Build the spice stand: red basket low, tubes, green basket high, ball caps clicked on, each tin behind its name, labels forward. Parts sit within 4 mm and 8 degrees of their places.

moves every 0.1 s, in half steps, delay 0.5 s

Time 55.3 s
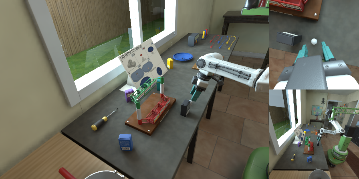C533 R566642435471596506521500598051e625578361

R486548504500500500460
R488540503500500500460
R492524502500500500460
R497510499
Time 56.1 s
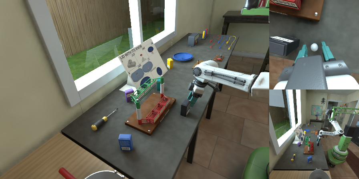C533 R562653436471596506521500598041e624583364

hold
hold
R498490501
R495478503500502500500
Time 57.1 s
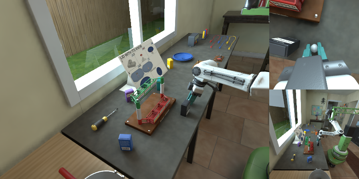C533 R561649436471596506522500598024e622581364

R437408527500506500500e439448523
R437410527501508502500e443448525
R435418528501508502500
R432428527500506500500
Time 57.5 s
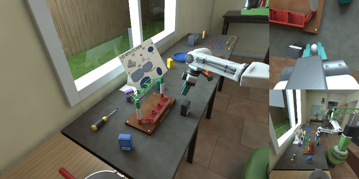C533 R550631441472596507526500597024e610572366

R437450527500506500500
R445470524500506500500
R460488515501504502500
R476500510
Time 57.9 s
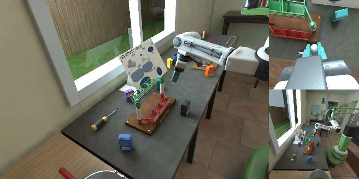C533 R537612447472596509531500595024e598561372

R489502505
hold
hold
hold
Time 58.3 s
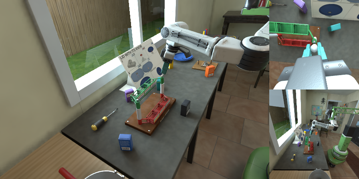C533 R525605452473596510534500594024e590557380

R502504499
R502510499
R500516500e500500500
R500520500500502500500
R500518500
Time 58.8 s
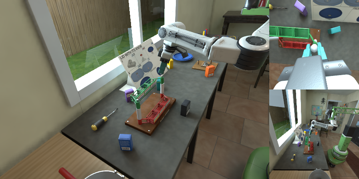C533 R523605452473596510535500594024e589557380

R500514500
hold
R500502500
hold
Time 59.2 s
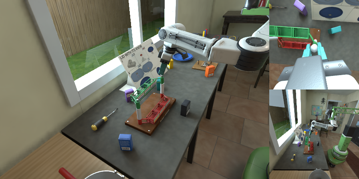C533 R523607452472596510535500594024e589558380

hold
R502504499
R502510499
R500516500
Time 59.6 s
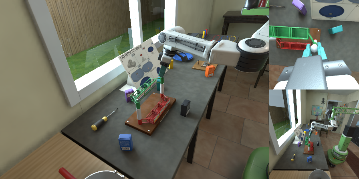C533 R523610452473596511535500594024e589559380

R500520500
R500526500
R500530500
hold
hold
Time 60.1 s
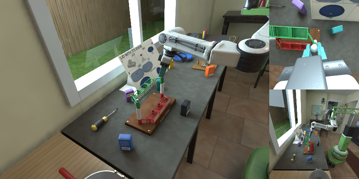C533 R524611452472596511535499594024e590560380

hold
R502522499
hold
R502516499
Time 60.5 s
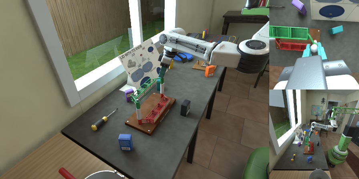C533 R523612452471595511535499594025e590561380

R502508499
R502502499
R502496499
hold
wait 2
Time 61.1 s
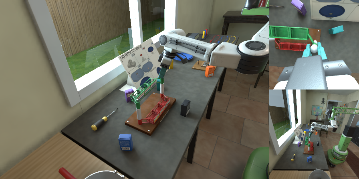C533 R523612452472595511535499594024e590561380

R502498499497500499517
hold
R502498499500500500500
hold
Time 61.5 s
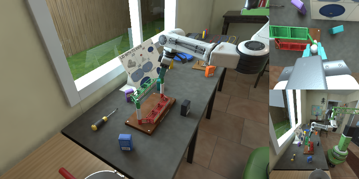C533 R523612452472596511535499594024e590561380

hold
hold
hold
R500500500
hold
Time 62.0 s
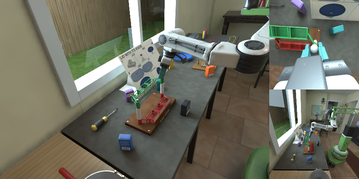C533 R524612452473596511535500594039e590561380

hold
R500488500
R500472500
R501454502
R502444508e491466501
R504448526500504500500e485466509
R506458545500506500500e475472524
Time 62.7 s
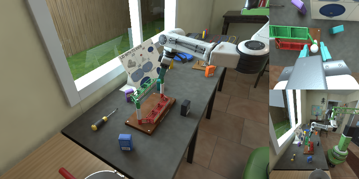C533 R524612452473596510535500594041e590560380

R512478570500510500500e467482539
R516492591500514500505
R517500609503516501500
R518500615503516501508
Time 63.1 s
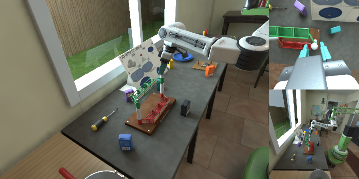C533 R524602453472596511536500593041e588554381

R518502615501516502500e460498573
R518502615501516502500e462494579
R518502615504516502500e467500581
R518502615504516502500e470500586
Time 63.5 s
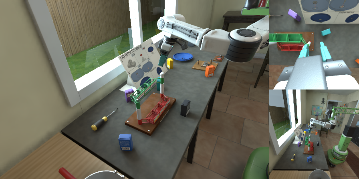C533 R527598470474596513543500590041e580552392

R518500615501516502500e474498588
R519500617501516502500e478500595
R519500617504516502500e483496592
R518502615504516502500
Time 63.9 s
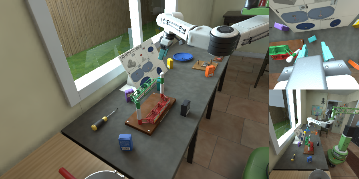C533 R531599494475595517554499584049e572552409

R517502613502518503500
R518500615502518503500
R520500614502516503500
R520502614503516505500e511492599
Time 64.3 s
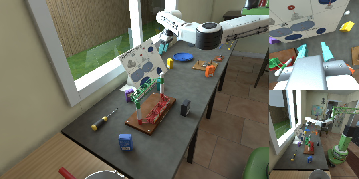C533 R535599519476595522563499577049e567551429

R518510611503516505500e517498597
R517518605504514502500e523506591
R514542589504512502500e525518583
R511562573502510503500e527528568
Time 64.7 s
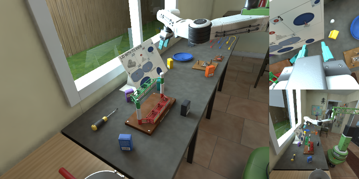C533 R539599544477594526573499569049e567552451

R507584554502508503500e527540552
R506600541e528548542
R504606526501504502500e527554533
R503602517e526550527
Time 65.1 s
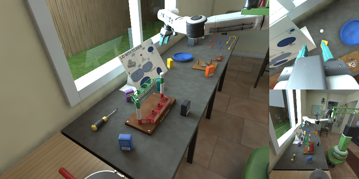C533 R543603567479593530580499560049e572552470

R501588509e523542519
R501570506e521534515
R499548503e516524511
R500528500e509514506
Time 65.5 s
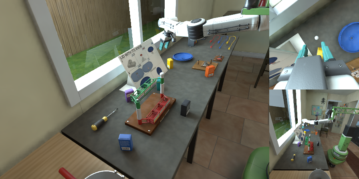C533 R545621578479592532583500556049e579562481

R499512498e503506501
Re501502497
hold
hold
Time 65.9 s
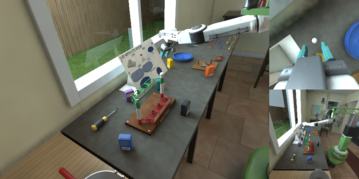C533 R545639581479592532583500555049e583569485

R499514505500502500500
R494528513
R490544518
R488548519501500502460
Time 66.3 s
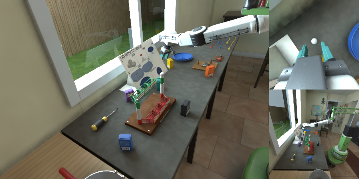C533 R545641581478592532583500555049e583570485

R490540515501500502460
R494526509500498500460
R497512502500498500460
R501504502500500500463
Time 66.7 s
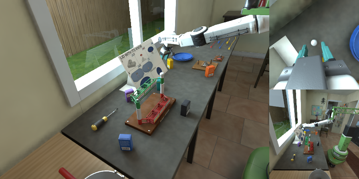C533 R544647583479592532584500555049e588572490

hold
hold
hold
hold
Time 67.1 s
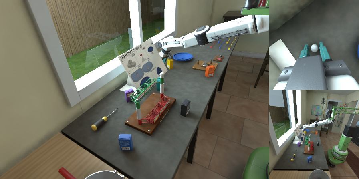C533 R543653585479592532583500555028e595573498

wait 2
R499488498
R499476498
R499456494
R497438488
R495414480e448466445
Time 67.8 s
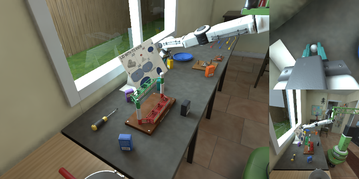C533 R543653585479592532584500555025e595573498

R493400476500498500500e450456444
R492394472e454452448
R491394470e462452453
R491394466499498498500e468452454
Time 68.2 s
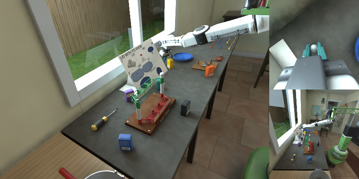C533 R543647584478592532584500555025e588571492

R489396462e471454457
R486408454500498500500e472456449
R484426442500496500500
R479450426
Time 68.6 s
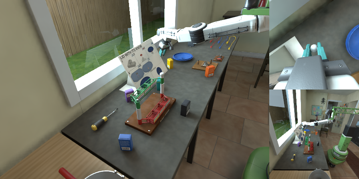C533 R541626579478592532583500556025e578561481

R476470414499496498500
R471486403499494498500
R470496397500494500500e486506403
R470502392500494500500e491506400
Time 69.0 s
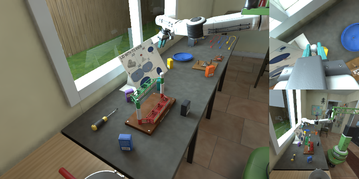C533 R538605570477592532582501557025e572552469

R471502394500494500500e496504404
R471504394499494498500e502508407
R470502392499494498500e507510411
R470502392500494500500e511508414
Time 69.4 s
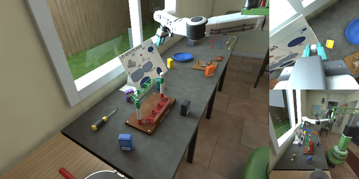C533 R532600551476592531580500560025e568552450

R469502395500494500500e515506416
R469502395500496500500e518506421
R470502392500494500500e522506424
R470502392500494500500
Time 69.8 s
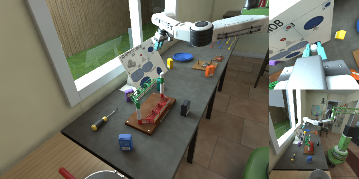C533 R526601528475592530577500564025e568554430

R471502394499494498500
R471502394499494498500
R470502392500494500500e528504441
R468502393500494500500e530500442
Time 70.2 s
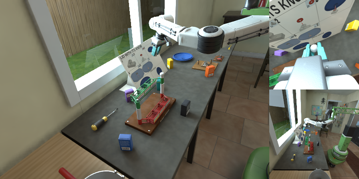C533 R519601505474592529575500567025e571556412

R468502393500494500500e528502450
R471502394498494501500e529504455
R470502392498494501500e528502457
R471502394500494500500e525502464
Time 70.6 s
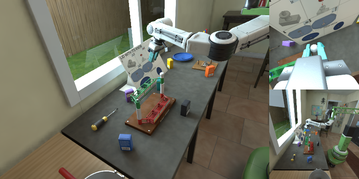C533 R512602483473592528571500570025e577558398

R469502395500494500500e525504468
R471502394500494500500e521502473
R470502392500494500500e518494475
R470502392500494500500
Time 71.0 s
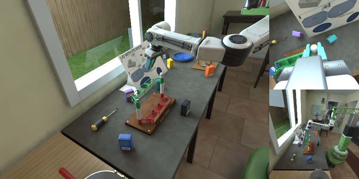C533 R505602460472592526568500573025e583558388

R469500395498494501500
R470502397498494501500
R470504397498494501500
R476506410500494500500
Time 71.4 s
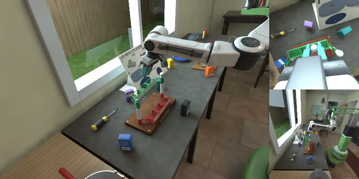C533 R498603437471592526565500576025e588558382

R480506428
R485506453498496501500
R493504474
R498502489
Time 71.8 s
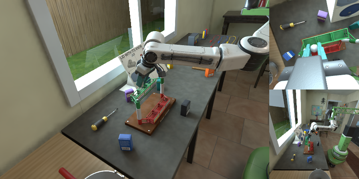C533 R492603414470592524562500578025e589558380

R500502496500500500500
hold
hold
R499502503
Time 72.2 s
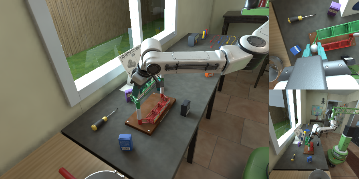C533 R487605401469592523560500580025e588557382

R499506503
R500514500e500500500
R500520500
R500518500
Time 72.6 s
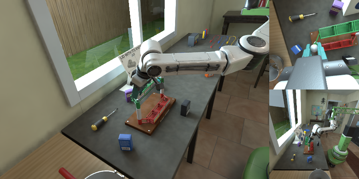C533 R487605400469592523560500580025e588557382

R501514502
R502510499
hold
hold
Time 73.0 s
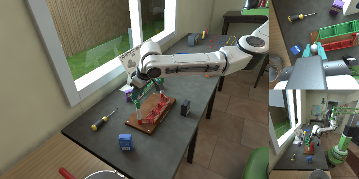C533 R487608400469592523560500580025e588558382

hold
R500502500
R500508500
R500516500
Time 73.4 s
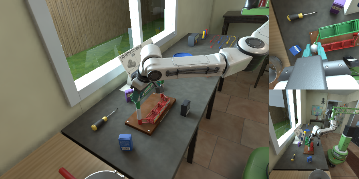C533 R487610400469592523560500580024e588559382

R500520500
R500526500
R500530500
hold
R500530500
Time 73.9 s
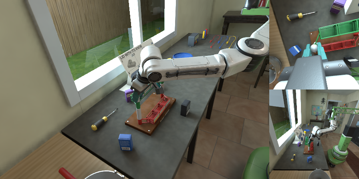C533 R487611400469592523560500580024e588560382

hold
hold
R500526500
R500520500
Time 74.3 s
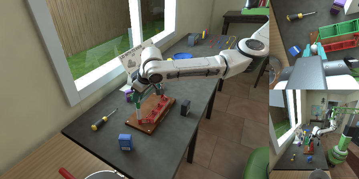C533 R487611400468592524560500580024e588560382

R500512500
R500504500
R500498500
R500496500
R500494500
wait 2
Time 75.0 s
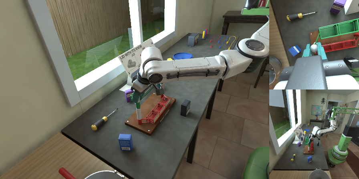C533 R487612400468592523560500580025e588560382

R500496500
R500498500500500500517
hold
hold
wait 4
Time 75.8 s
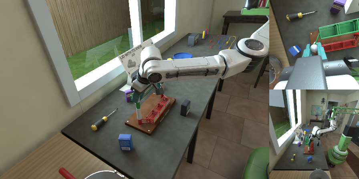C533 R487612400469592523560500580025e588560382

hold
hold
hold
hold
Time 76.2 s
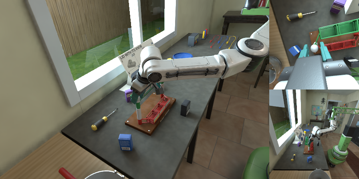C533 R487611400469592523560500580042e588560382

R500502500
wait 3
R500486500
R500470500
R501454502
R504448507
